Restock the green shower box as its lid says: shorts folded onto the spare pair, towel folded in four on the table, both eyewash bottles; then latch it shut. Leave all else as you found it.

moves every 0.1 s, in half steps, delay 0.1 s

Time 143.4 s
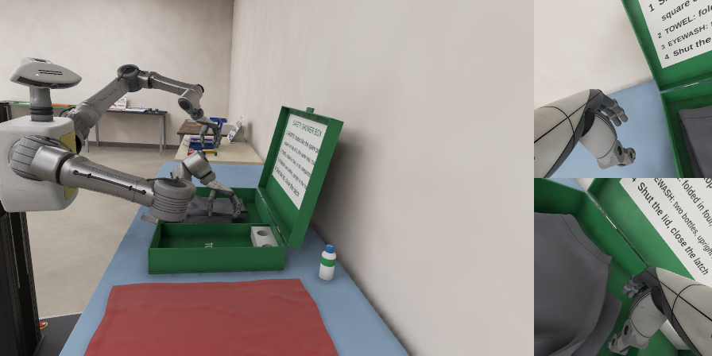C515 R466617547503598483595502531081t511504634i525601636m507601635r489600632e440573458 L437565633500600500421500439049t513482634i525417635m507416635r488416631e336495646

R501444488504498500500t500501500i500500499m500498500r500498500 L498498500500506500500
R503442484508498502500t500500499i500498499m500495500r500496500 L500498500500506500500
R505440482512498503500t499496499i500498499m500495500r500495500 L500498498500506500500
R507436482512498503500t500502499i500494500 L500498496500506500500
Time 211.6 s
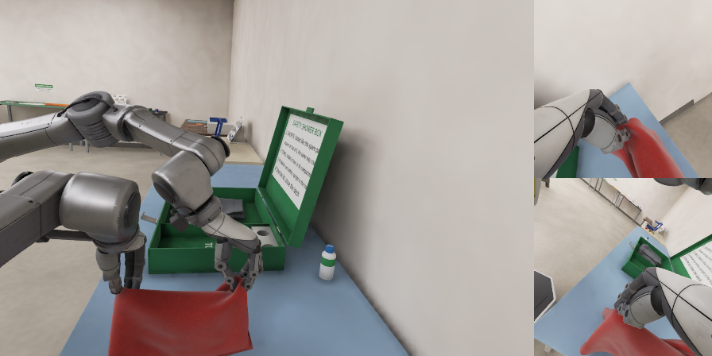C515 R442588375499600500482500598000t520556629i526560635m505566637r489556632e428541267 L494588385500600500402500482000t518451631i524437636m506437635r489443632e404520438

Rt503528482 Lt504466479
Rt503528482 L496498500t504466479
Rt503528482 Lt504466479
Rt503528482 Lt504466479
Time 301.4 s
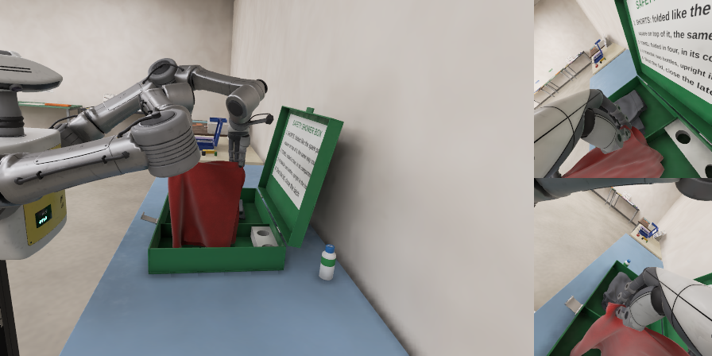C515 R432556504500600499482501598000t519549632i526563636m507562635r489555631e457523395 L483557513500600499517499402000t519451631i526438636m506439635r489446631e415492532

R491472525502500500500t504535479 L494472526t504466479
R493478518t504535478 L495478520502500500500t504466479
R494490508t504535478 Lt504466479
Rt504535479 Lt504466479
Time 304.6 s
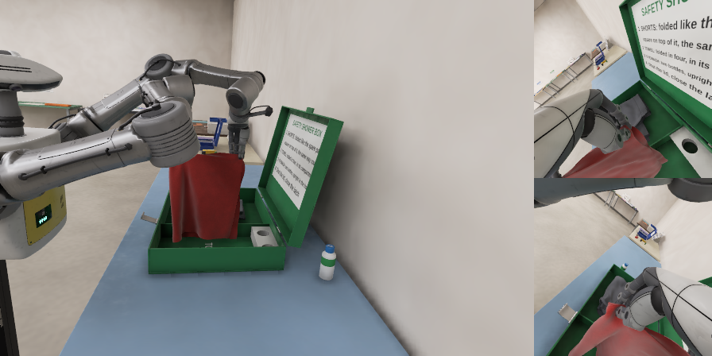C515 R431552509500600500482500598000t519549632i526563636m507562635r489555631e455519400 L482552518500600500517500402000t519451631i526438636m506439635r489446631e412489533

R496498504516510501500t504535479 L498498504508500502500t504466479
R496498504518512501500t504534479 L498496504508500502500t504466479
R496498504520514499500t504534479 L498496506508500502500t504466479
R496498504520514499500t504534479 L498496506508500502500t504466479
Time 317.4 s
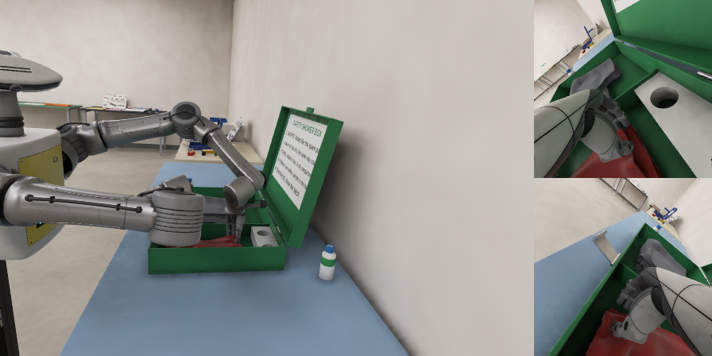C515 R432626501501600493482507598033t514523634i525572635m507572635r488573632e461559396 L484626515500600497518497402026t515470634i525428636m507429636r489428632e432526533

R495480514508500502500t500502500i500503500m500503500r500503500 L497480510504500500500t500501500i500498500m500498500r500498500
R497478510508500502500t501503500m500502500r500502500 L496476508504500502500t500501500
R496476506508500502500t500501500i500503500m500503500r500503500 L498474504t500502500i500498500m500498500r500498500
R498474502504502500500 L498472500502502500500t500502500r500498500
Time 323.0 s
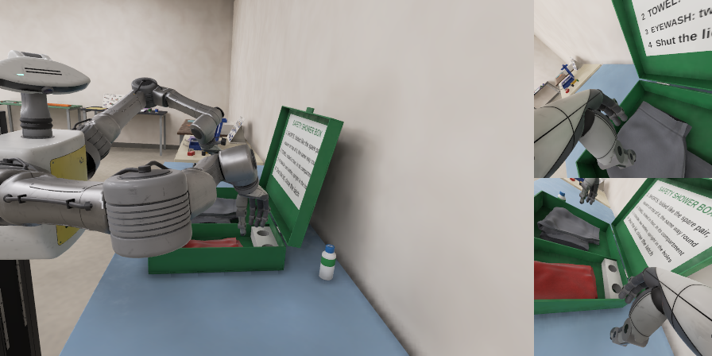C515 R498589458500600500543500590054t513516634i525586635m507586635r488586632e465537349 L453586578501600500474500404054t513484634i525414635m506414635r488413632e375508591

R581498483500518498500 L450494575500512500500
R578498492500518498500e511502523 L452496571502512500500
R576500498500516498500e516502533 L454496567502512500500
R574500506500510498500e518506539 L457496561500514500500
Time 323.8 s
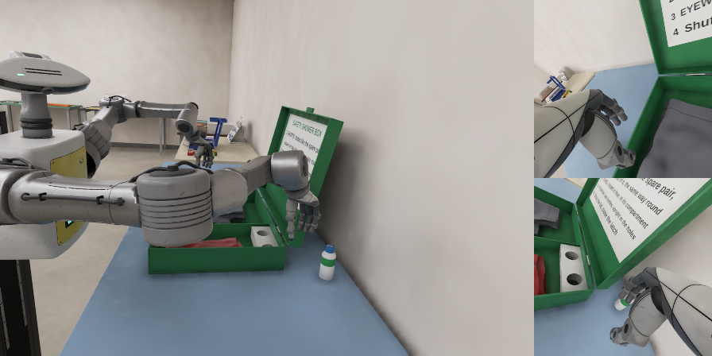C515 R530590457499600500557501582054t513516634i525586635m507586635r488586632e471539360 L435585605500600500457500410054t513484634i525414635m506414635r488413632e338529597

R577508516 L464502540500506500500
R573508514 L464502538500506500500e466532494
R567508514 L464504538500506500500
R555508513 L466506536500506500500
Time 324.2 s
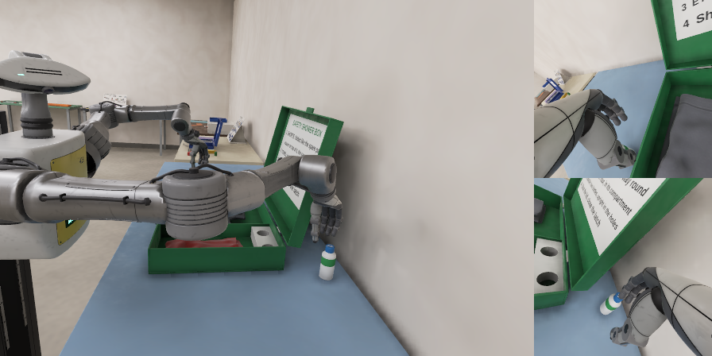C515 R549592461499600500557501582054t513516634i525586635m507586635r488586632e475543374 L427586616500600499452499412054t513484634i525414635m506414635r488413632e328536595

R543506512 L466508534502506500500
R533504512 L470506530502506498500
R525504515 L470506528500506500500e475520491
R517502517 L471508526500506500500e482522493
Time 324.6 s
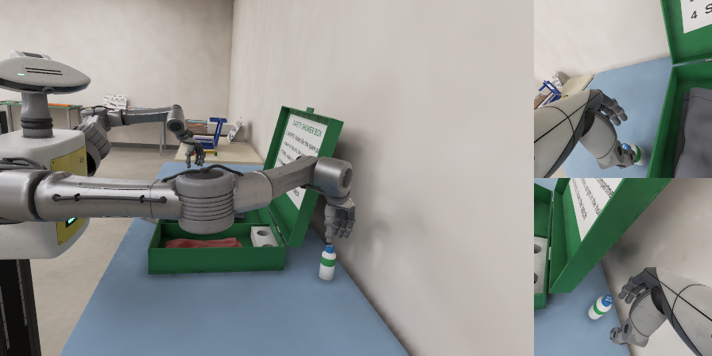C515 R559594464499600500557501582054t513516634i525586635m507586635r488586632e477546386 L421588623500600500448500414054t513484634i525414635m506414635r488413632e320541593

R513502521 L473510524500508500500
R507502526 L473510520500508500500
R501502524 L475510517500506500500
R499500512 L484504509
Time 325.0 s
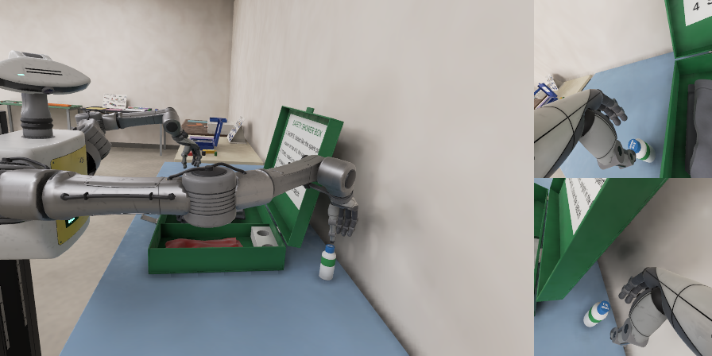C515 R562595469500600500557500582054t513516634i525586635m507586635r488586632e477547396 L415591629500600499444499417054t513484634i525414635m506414635r488413632e315546591

R498498502
hold
hold
hold
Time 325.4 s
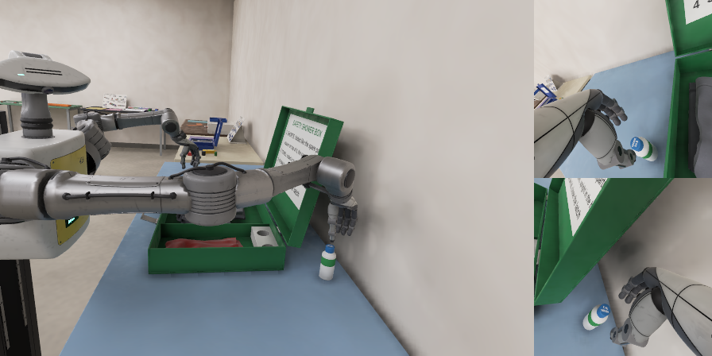C515 R562595470500600500557500582054t513516634i525586635m507586635r488586632e477547398 L414591630500600499443499418054t513484634i525414635m506414635r488413632e314547590

hold
hold
R498496496
hold
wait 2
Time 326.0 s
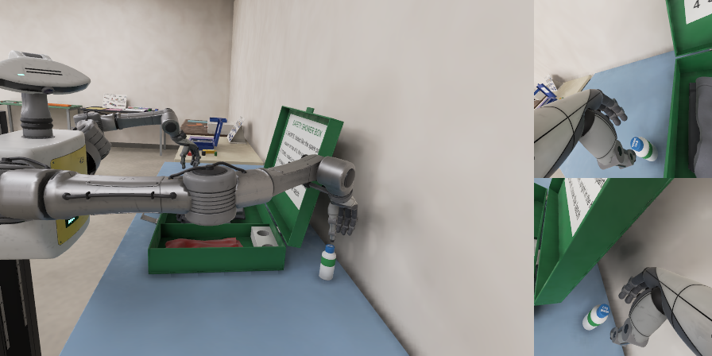C515 R562595470500600500557500582054t513516634i525586635m507586635r488586632e477547398 L414591630500600499443499418054t513484634i525414635m506414635r488413632e314547590

R494504504 L496508500i500501500r500501500
R491512513t500501500r500499500e497502512 L492518504t500499500
R491514515i500499500m500499500 L490524507t500495500i500503500m500501500e498486498
R491512515m500498500 L490522505t500498500i500501500m500502500r500501500e498480498
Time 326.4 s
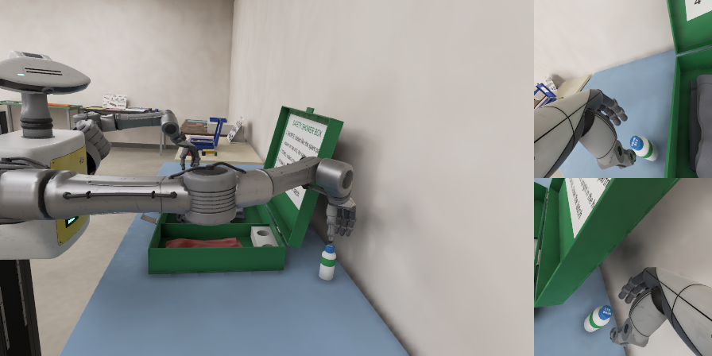C515 R561596472500600500557500582054t513516634i525586635m507586635r488586632e477547399 L413594631500600499443499418054t513484634i525415635m506414635r488414632e313547590

R493514510t500504500i500498500 L492520502t500496500i500502500e502482500
R494514508t500501500i500499500r500499500 L494520502t500501500r500502500e500488500
R494514504t500503500i500498500m500499500 L494520502e504490502
R494514502t500500499i500499500r500499500 L496518500t500501500m500501500e504486502
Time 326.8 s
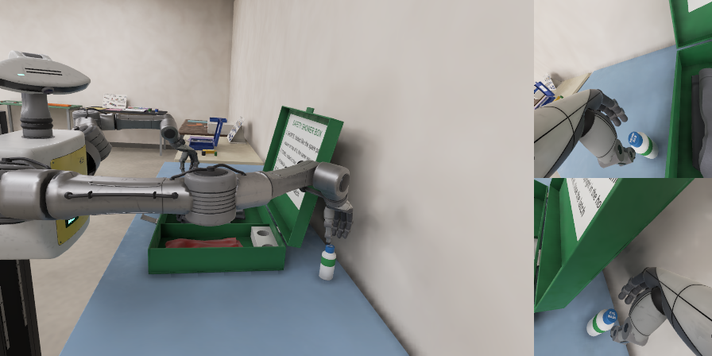C515 R560600475500600500557500582050t513518634i525584635m507584635r488585632e477549400 L412599632500600499443499418049t513481634i525417636m506416635r488415632e313544590

R496516498t500500499 L496518498e504490502
R498516498t500499500i500499500m500499500r500499500 L498516496t500499500m500501500r500501500e508494504
R498516496t500500501 L498518498e508490504
R498516498m500499500r500499500 L500516498t500499500i500501500m500501500e508486504
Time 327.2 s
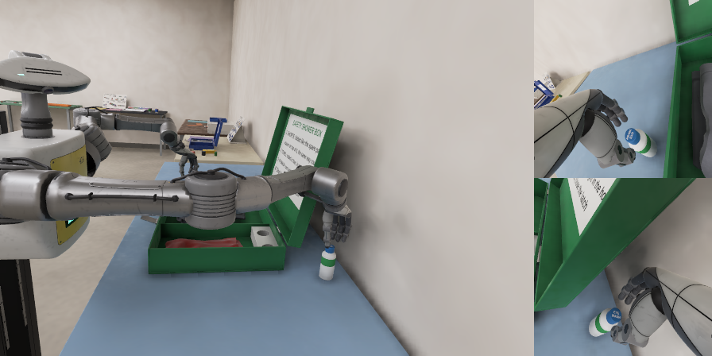C515 R560603475500600500557500582049t513519633i525583635m507583635r488584632e477550401 L412603632500600499443499418049t513482634i525417636m506417635r488416632e313542589

R498516498t500503500i500498500m500499500 L500516498t500496500i500503500e508486504
R496516498t500501500i500499500r500499500 L498514498t500499500i500501500m500501500r500501500e508492504
R496516496 L498514498e506498504
R496516496 L498512496
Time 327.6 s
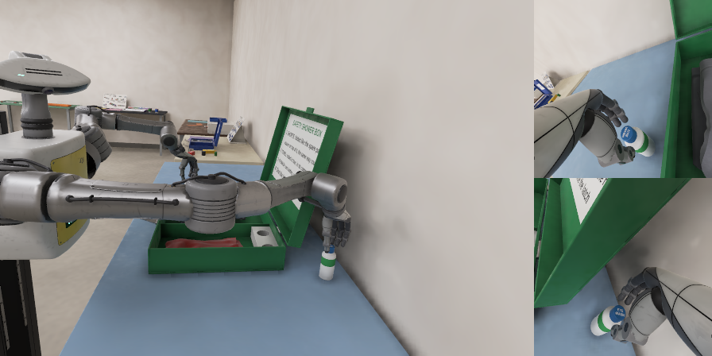C515 R560607475500600500557500582046t514520634i525581635m507582635r488583632e477553401 L412608632500600499443499418045t514480634i525419636m506418635r489417632e314540590

L498508496
hold
R498498498
hold
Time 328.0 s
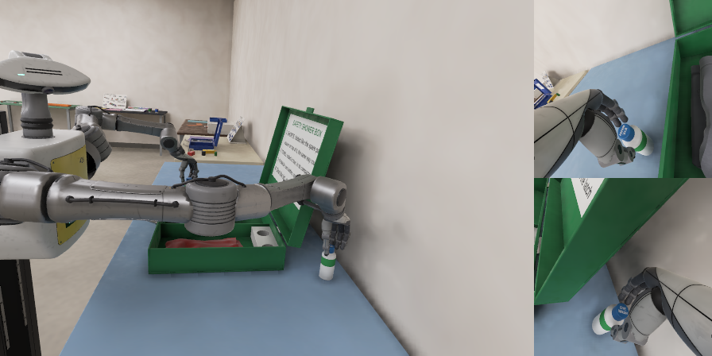C515 R560609475500600500557500582046t513520634i525581635m507582635r488583632e477554401 L412610632500600499443499418046t514480634i525418636m506418635r489417632e314540590

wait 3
L500496498
hold
hold
L498496496
hold
hold
Rt501504500i500497500m500496500r500496500 Lt501497500i500504500m500503500r500504500
Rt501505500i500496500m500495500r500494500 Lt501495500i500505500m500505500r500506500
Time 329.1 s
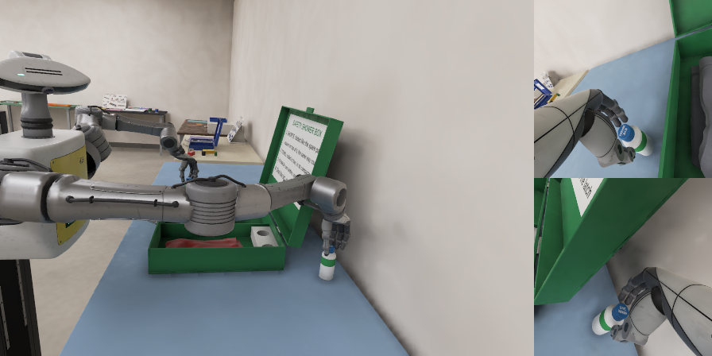C515 R560609475500600500557500582046t513520634i525581635m507582635r488583632e477554401 L412609632500600499443499418046t514480634i525418636m506418635r489417632e314540590

Rt501505500i500496500m500495500 Li500505500r500506500
Rt501504500i500496500m500495500r500494500 Lt501496500i500505500m500505500r500506500
Rt501504500i500496500m500495500r500494500 Lt501496500i500505500m500505500r500506500
Rt501504500i500496500m500495500r500494500 Lt501496500i500505500m500505500r500506500
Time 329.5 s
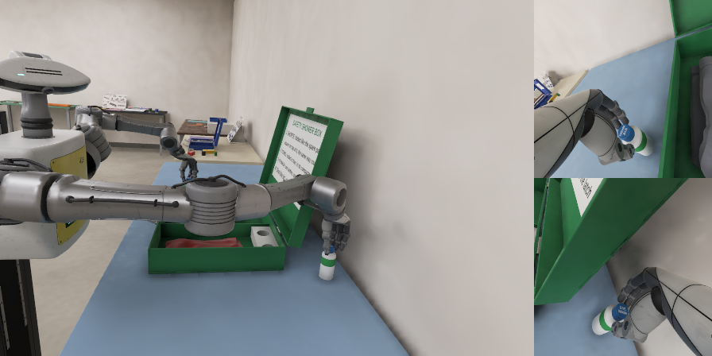C515 R560609475500600500557500582034t514525634i525576635m507575635r488575632e477554401 L412609632500600499443499418034t514475634i525425636m506424635r489425632e314540590

Rt501504500i500496500m500495500r500494500 Lt501496500i500505500m500505500r500506500
Rt501504500i500496500m500495500r500494500 Lt501496500i500506500m500505500r500506500
Rt501504500i500496500m500495500r500494500 Lt501496500i500506500m500505500r500506500
Rt501504500i500496500m500495500r500494500 Lt501496500i500501500m500505500r500506500
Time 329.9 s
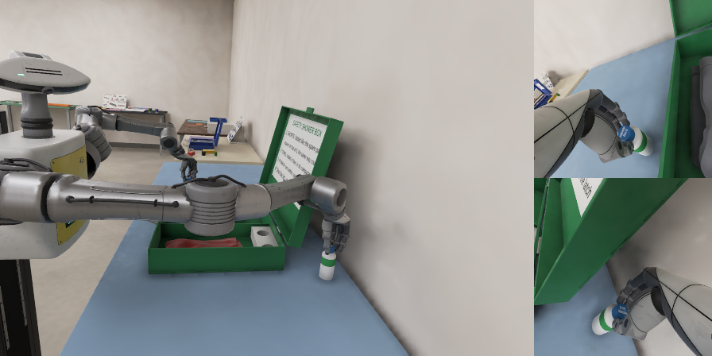C515 R560609475500600500557500582024t515530634i525571635m507569636r488568632e477554401 L412609632500600499443499418024t515471634i525431636m506431635r489433632e314540590

Rt500499500i500496500m500500499r500494500 Lt500501500m500505500r500506500
Rt500504499i500499500m500498499r500499500 Lm500502500r500506500
Rt501512497i499496499m500496499 Lt501491498i499508498m500501499r500501499
Rt502520494i499493497m500494498 Lt502483496i499510497m500502498
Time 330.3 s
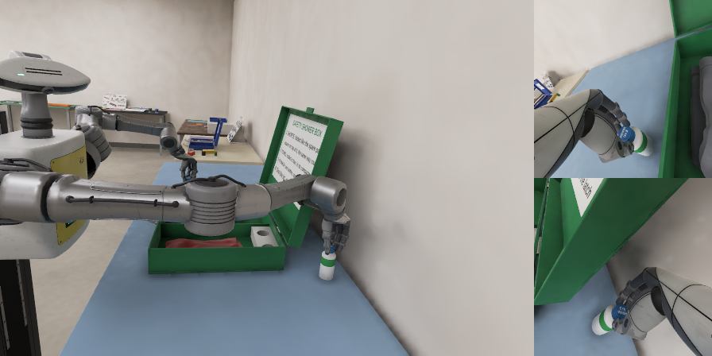C515 R560609475500600500557500582023t515530634i525569636m507568635r488562632e477554401 L412609632500600499443499418023t515472634i525431636m506434636r489440632e314540590

Rt501515496i499493498m500495498 Lt502485497i499509498
Rt501514497i499492498m500494498r500499500 Lt501485496i499510497m500503499
Rt501513497 Lt501486496m500504499
Rt501514497 Lt501486496i498511497
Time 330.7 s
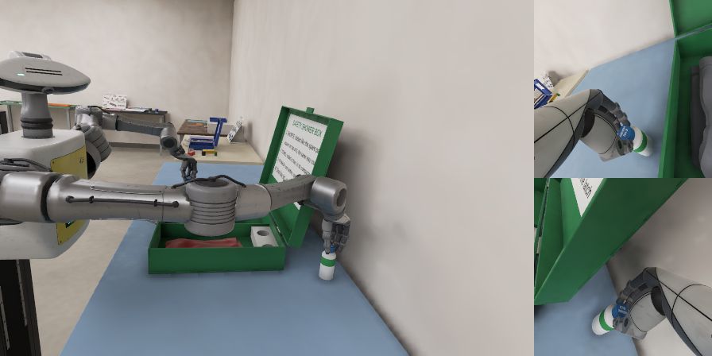C515 R560609475500600500557500582020t516532634i525569635m507568636r488563632e477554401 L412609632500600499443499418020t515468634i526432636m506433635r489439631e314540590

Rt501514496 Lt501486496
Rt501514496 Lt501485496m500504498
Rt501514496 Lt501485495i498512496
R496494496t501514496 L498492498t501484495
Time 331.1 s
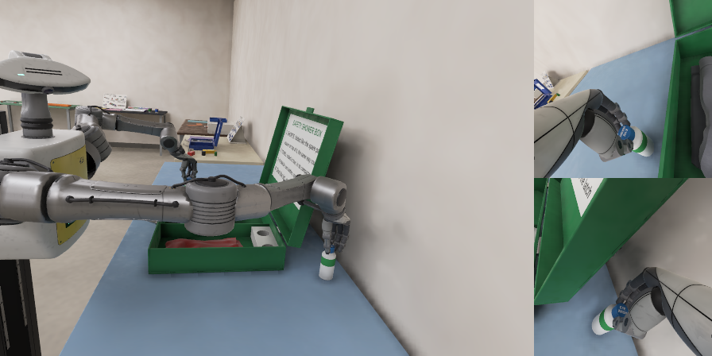C515 R560609475500600500557500582020t516532634i525569636m507568636r488563632e477554401 L412609632500600499443499418020t515468634i525431636m506433635r489439631e314540590

R496486496t501514496 L498484498t501484495
R498476494t501514496 L498476498t501483495
R496472494t501514496 L498474496t501483495i498512496m500504498
R496470492t501514496 L498470498t501482495i498513496
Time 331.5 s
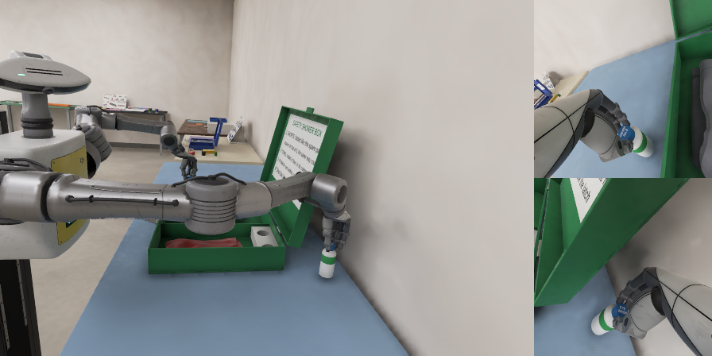C515 R560607475500600500557500582020t516532634i525569636m507568636r488563632e477553400 L412606632500600499443499418020t515469634i525432636m506434635r489439631e314540590

R498468492t501516495i499491497m499493497 L498468498t502480494i498514495m500505498
R497464488t501518495i499490497m499492497 L500464498t501480494
R493462484t501520494i499489496 L500460496t501480494e502504502
R491458477t501519494 L500452494t501480494
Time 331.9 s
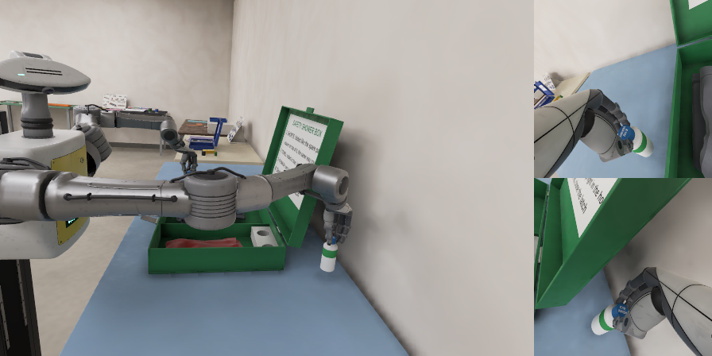C515 R560600473500600500557500582020t516533634i525569635m506568636r488563632e477550398 L412600632500600499443499418020t515468634i525432636m506434635r489439631e313540589

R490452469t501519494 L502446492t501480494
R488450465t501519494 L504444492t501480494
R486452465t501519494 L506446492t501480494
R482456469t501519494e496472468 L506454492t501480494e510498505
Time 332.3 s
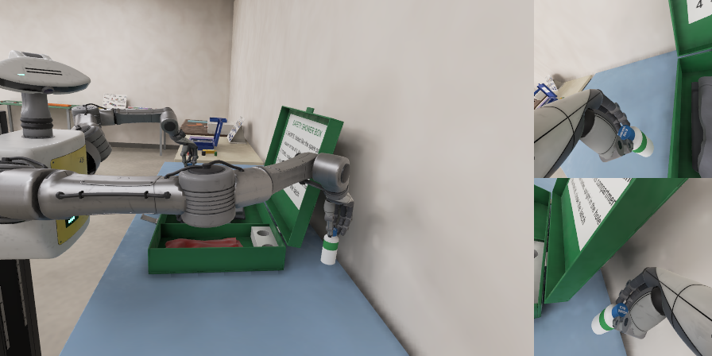C515 R558591467501600500557500582020t516533634i525569635m506568636r488563632e477545391 L413589631500600500443500418020t515468634i525432636m506434635r489439631e313540589

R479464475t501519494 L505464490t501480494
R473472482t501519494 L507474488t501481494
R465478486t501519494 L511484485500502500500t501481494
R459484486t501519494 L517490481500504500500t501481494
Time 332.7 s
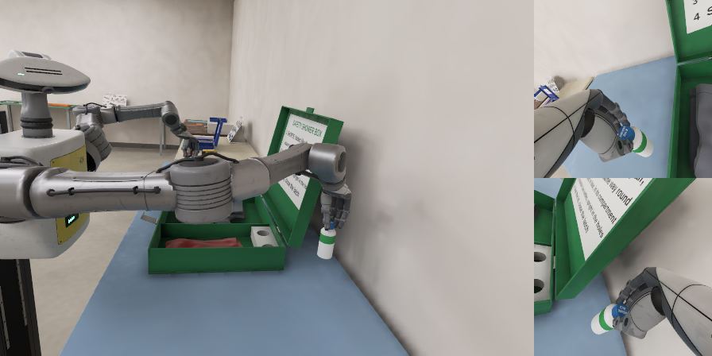C515 R553584463501600500557500582020t516533634i525569635m506568636r488563632e476540382 L414583629500600499443500418020t515468634i525432636m506434635r489439631e314539590

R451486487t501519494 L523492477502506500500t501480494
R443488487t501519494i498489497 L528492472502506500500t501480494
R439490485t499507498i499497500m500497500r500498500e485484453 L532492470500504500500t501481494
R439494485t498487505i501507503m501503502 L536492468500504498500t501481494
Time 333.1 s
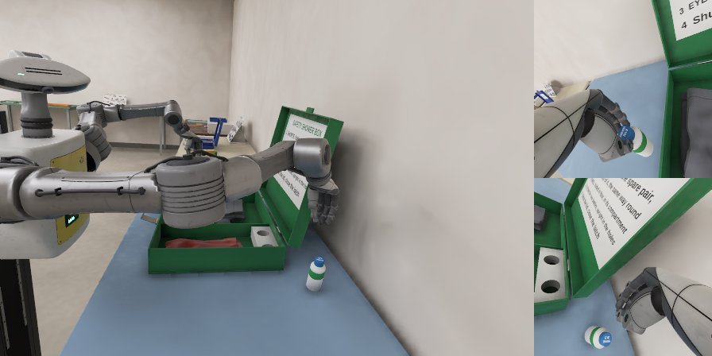C515 R543581461501600500557500582000t519548630i524560633m506560633r488563632e474537372 L420582624500600500440500420020t515468634i525432636m506434635r489439631e317537591

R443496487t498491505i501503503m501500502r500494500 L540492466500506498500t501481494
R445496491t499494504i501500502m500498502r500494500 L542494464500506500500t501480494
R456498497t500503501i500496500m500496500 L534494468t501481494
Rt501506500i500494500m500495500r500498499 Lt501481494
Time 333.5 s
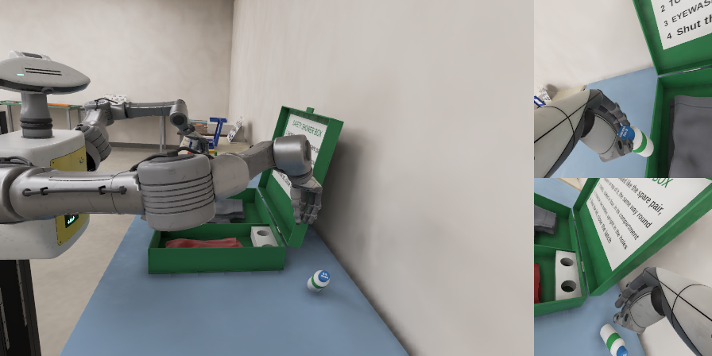C515 R531580459501600500557500582005t517540635i525563636m506560636r488556632e471534363 L429581618500600500437500422020t515468634i525432636m506434635r489439631e324533594

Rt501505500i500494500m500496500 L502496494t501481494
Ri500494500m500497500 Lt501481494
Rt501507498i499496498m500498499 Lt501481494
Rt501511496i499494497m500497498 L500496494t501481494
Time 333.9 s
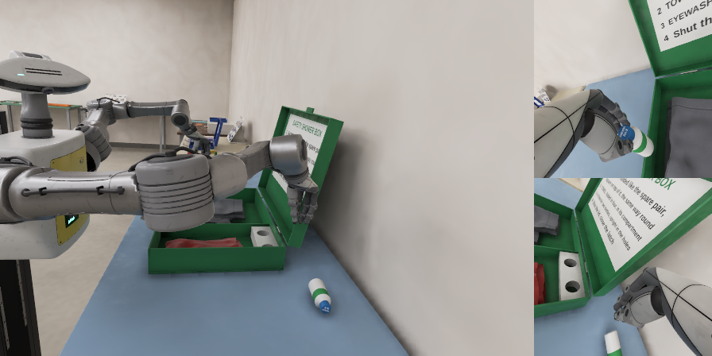C515 R530581459500600500557500582000t517545635i525557636m507555636r488555631e470534362 L430581616500600500437500422020t515468634i525432636m506434635r489439631e326532594

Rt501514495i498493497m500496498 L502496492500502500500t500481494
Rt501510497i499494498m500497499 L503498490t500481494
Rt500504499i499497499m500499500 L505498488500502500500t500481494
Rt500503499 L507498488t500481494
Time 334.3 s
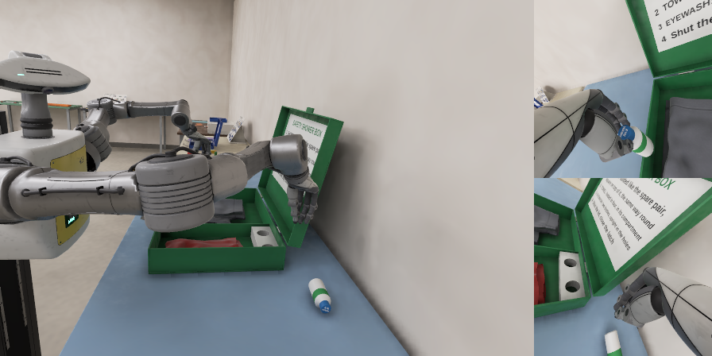C515 R530581459500600500557500582000t518547634i525557636m507555635r488555631e470534362 L431581615500600500436500423020t515468634i525432636m506434635r489439631e327532594

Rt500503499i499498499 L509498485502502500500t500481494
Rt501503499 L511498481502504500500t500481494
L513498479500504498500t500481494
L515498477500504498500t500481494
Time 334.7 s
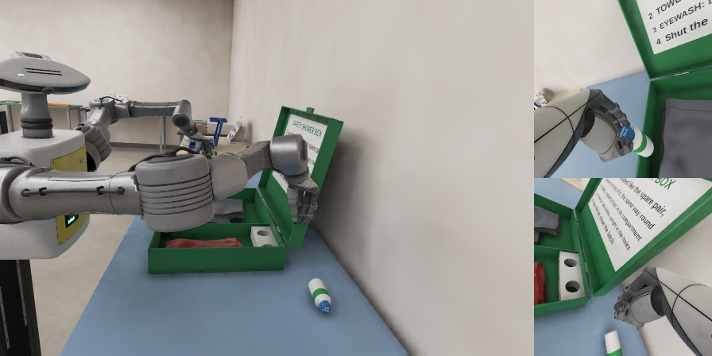C515 R530581459500600500557500582000t518546634i525557635m507555635r488555631e470534362 L433582613500600501435500424020t515468634i525432636m506434635r489439631e329531595

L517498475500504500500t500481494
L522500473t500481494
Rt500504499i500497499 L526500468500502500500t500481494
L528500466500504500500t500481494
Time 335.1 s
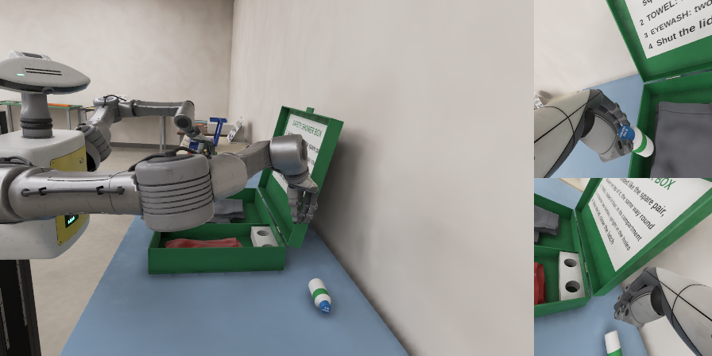C515 R530581459500600500557500582000t518546634i525557635m507555635r488555631e470534362 L438582607500600500433500426020t515468634i525432636m506434635r489439631e332529596

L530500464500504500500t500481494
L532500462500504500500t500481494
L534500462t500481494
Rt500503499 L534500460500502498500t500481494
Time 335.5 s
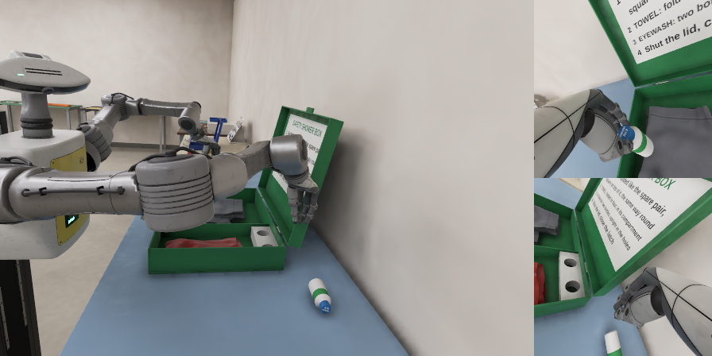C515 R530581459500600500557500582000t518546635i526557635m507555635r488555631e470534362 L445583600500600500431500428020t515468634i525432636m506434635r489439631e340526597

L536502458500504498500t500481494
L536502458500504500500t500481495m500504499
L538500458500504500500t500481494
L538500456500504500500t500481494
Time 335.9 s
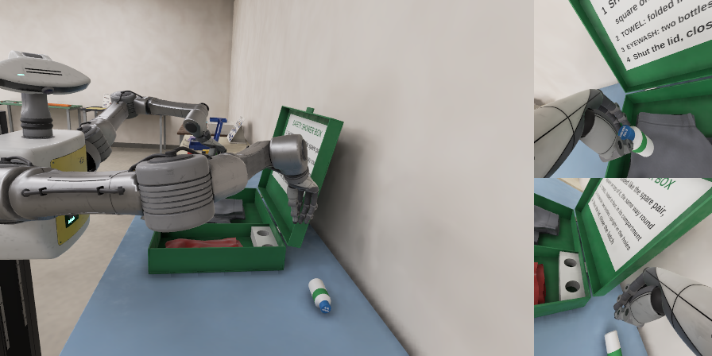C515 R530581459500600500557500582000t518546635i526557635m507555635r488555631e470534362 L453584591500600500429500429020t515468634i525432636m506434635r489439631e350523597

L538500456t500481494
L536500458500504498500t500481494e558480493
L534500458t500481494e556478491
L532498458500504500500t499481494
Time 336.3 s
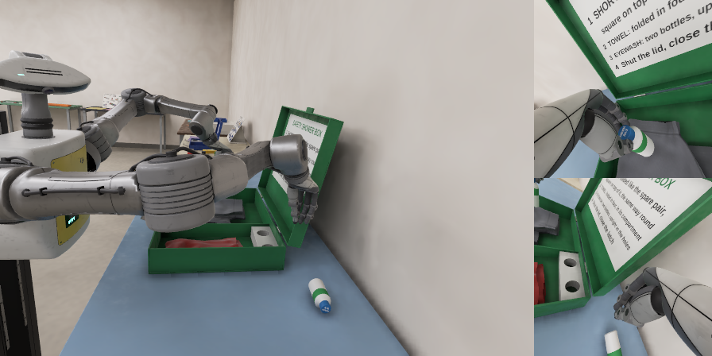C515 R530581459500600500557500582000t518546635i526557635m507555635r488555631e470534362 L461585584500600500428500431020t515468634i525432636m506434635r489439631e361519597

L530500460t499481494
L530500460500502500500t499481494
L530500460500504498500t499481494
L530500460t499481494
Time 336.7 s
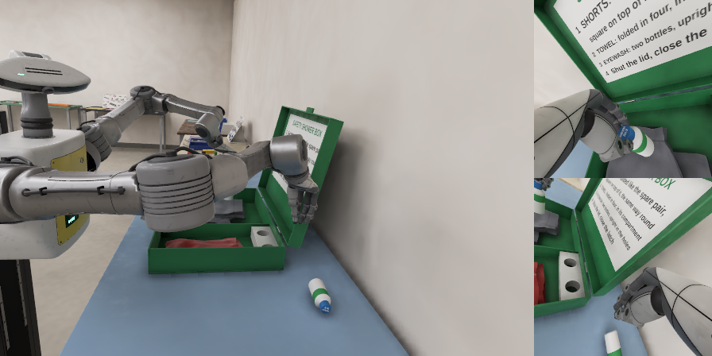C515 R530581459500600500557500582000t518546635i526557635m507555635r488555631e470534362 L469586574500600500426500433020t515468634i525432636m506434635r489439631e371516595

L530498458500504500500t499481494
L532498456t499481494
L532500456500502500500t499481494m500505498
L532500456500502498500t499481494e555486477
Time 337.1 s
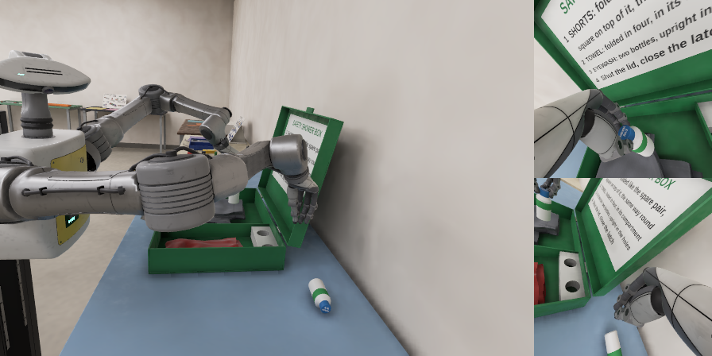C515 R530581459500600500557500582000t518546635i526557635m507555635r488555631e470534362 L476586566500600500424500435020t515468634i525432636m506434635r489439631e381514592

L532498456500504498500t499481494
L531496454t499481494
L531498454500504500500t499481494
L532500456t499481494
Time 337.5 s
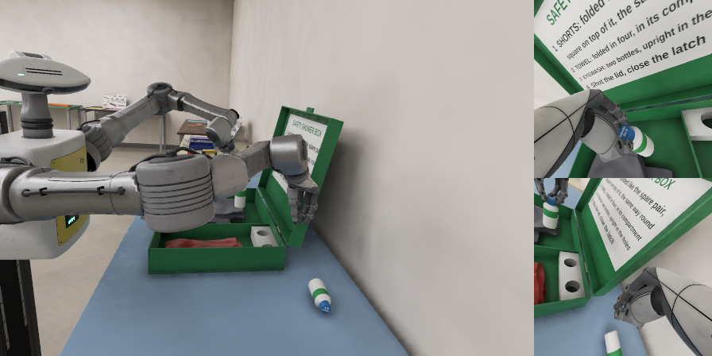C515 R530581459500600500557500582000t518546635i526557635m507555635r488555631e470534362 L483586557500600500423500436020t515468634i525432636m507434635r489439631e391511588

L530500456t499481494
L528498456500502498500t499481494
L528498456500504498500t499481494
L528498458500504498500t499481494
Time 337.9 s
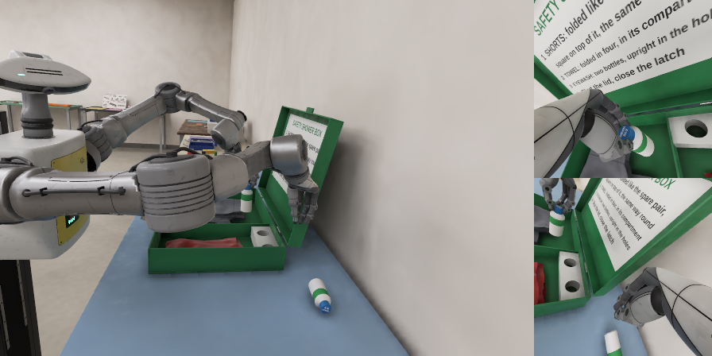C515 R530581459500600500557500582000t518546635i526557635m507555635r488555631e470534362 L490587547500600500422500438020t515468634i525432636m507434635r489439631e401510583

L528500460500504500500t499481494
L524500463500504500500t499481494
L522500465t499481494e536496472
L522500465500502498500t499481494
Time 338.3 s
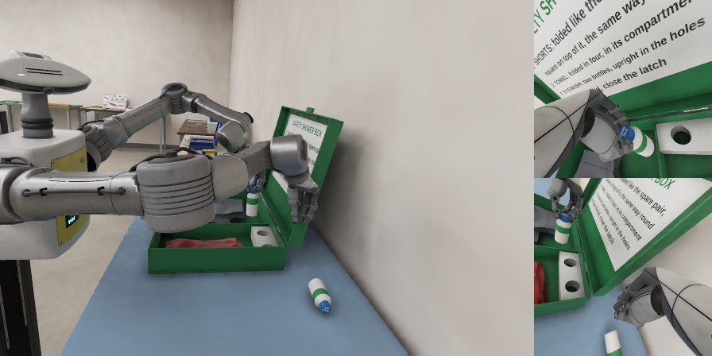C515 R530581459500600500557500582000t518546635i526557635m507555635r488555631e470534362 L496588539500600500420500440020t515468634i525432636m507434635r489439631e409510578

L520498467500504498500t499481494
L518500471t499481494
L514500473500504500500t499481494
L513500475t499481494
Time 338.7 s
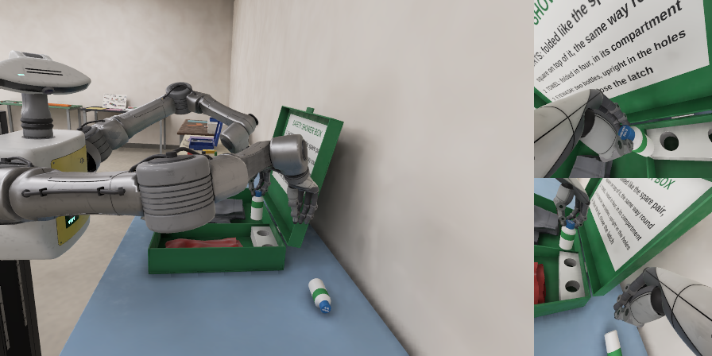C515 R530581459500600500557500582000t518546635i526557635m507555635r488555631e470534362 L500588533500600500419500442020t515468634i525432636m507434635r489439631e415510573

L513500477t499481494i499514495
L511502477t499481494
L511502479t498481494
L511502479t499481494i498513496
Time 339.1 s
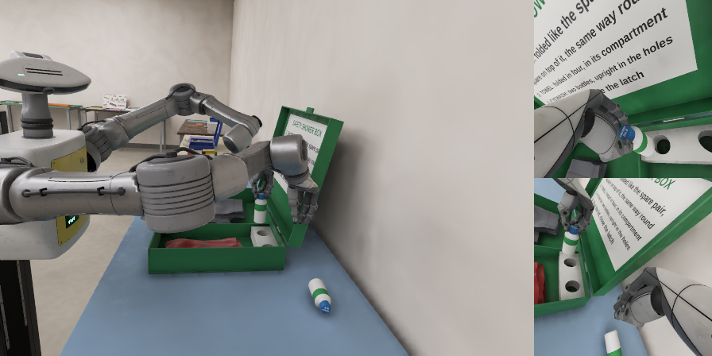C515 R530581459500600500557500582000t518546635i526557635m507555635r488555631e470534362 L503589528500600500418500442019t515468634i526432636m507434635r489439631e420510569

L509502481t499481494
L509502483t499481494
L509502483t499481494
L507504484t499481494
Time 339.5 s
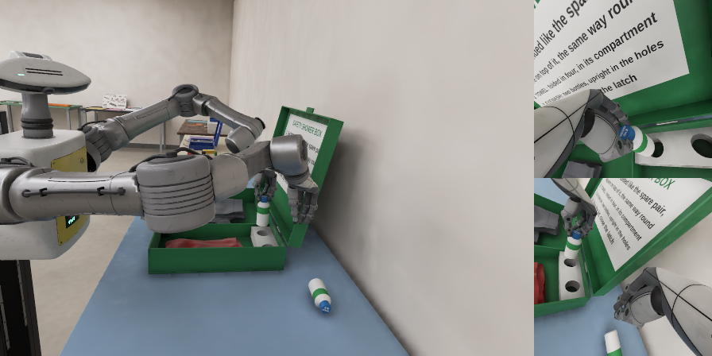C515 R530581459500600500557500582000t518546635i526557635m507555635r488555631e470534362 L506590524500600500418500442019t515468634i526432636m507434635r489439631e423511566

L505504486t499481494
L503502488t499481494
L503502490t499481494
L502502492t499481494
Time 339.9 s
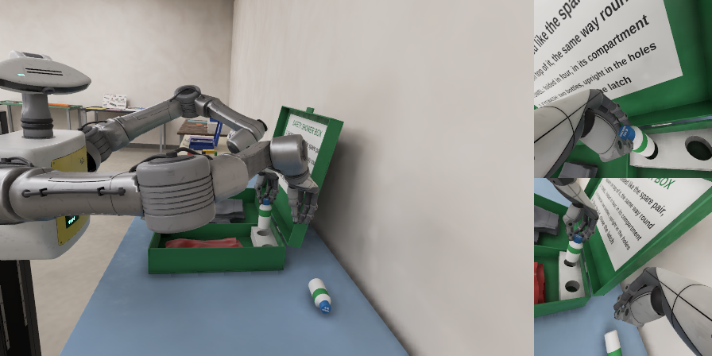C515 R530581459500600500557500582000t518546635i526557635m507555635r488555631e470534362 L508591521500600500418500442019t515468634i526432636m507434635r489439631e426512564

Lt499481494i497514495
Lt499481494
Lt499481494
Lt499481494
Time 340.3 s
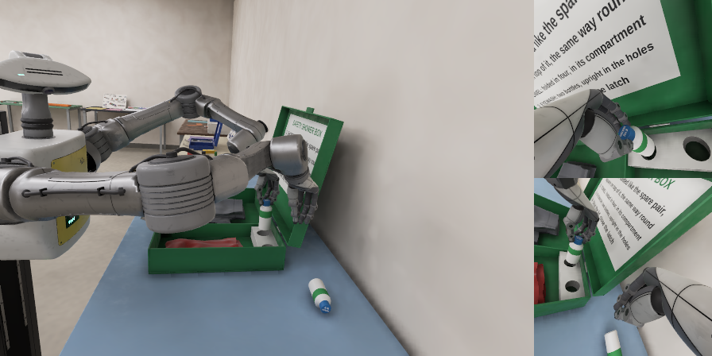C515 R530581459500600500557500582000t518546635i526557635m507555635r488555631e470534362 L508592521500600500418500442019t515468634i526432636m507434635r489439631e427512563

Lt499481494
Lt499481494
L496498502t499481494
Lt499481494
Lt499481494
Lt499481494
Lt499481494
